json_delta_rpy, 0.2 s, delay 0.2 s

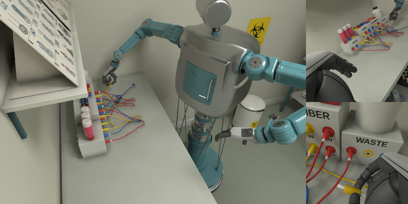R 337 -576 77, 12 50 -86, 77 -59 -24, 1, tips 18 35 106, 19 57 108, 6 45 63. L 292 327 249, -18 -34 -93, -64 76 -15, 96, tips 15 12 123, 21 -106 124, 4 -106 125. Base. Camera 954 572 978, -51 -58 -64, -75 66 0

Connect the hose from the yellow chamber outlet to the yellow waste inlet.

{"right": {"position": {"x": 5.7, "y": -6.0, "z": -0.7}, "rotation": {"roll": 0.2, "pitch": 0.3, "yaw": -10.4}, "grip": 0.00, "thumb": {"thumb_x": -1.2, "thumb_y": -6.7, "thumb_z": 4.9}, "index": {"index_x": -1.6, "index_y": 5.6, "index_z": 5.0}, "middle": {"middle_x": 0.0, "middle_y": 0.3, "middle_z": -1.2}}}
